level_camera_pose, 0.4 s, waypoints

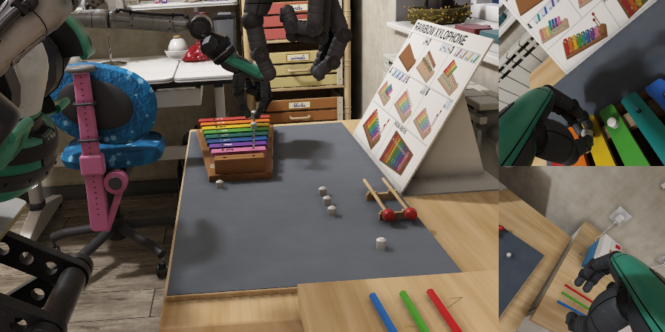R 41 104 680, 0 100 0, 100 0 5, 36, tips 15 21 124, 24 73 125, 6 72 125, -10 40 66, -21 39 60. L -9 321 1455, 0 100 0, -100 0 -4, 6, tips 15 -37 124, 24 -57 125, 6 -57 125, -10 -42 56, -22 -41 51. Camera 403, -2 29 96, 100 5 0
R510526420500600500600500505036t500500500i500500500m500500500r500500500l500500500 L498580614500600500400500496006t500500500i500500500m500500500r500500500l500500500

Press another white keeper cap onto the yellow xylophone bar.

Rt500501500i500499500 L498582614500600500400500496000t501489496i499505498m500505497r500500501l501500500
